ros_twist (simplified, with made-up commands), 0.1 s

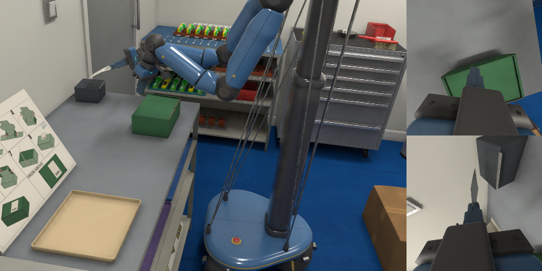R 737 -109 174, 84 45 -32, -35 -1 -94, 0. L 559 90 152, 30 -17 -94, -50 -86 -1, 0. Base. Camera 197 1496 744, 6 -88 -48, -99 -10 7

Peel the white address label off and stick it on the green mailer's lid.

right_twist: {linear: {x: -0.191, y: 0.110, z: 0.021}, angular: {x: -0.02, y: 0.14, z: -0.05}}
right_gripper: {position: 0.000}
left_twist: {linear: {x: 0.000, y: 0.000, z: 0.000}, angular: {x: 0.00, y: 0.00, z: 0.00}}
left_gripper: {position: 0.000}
cmd_vel: {linear: {x: 0.000, y: 0.000}, angular: {z: 0.00}}
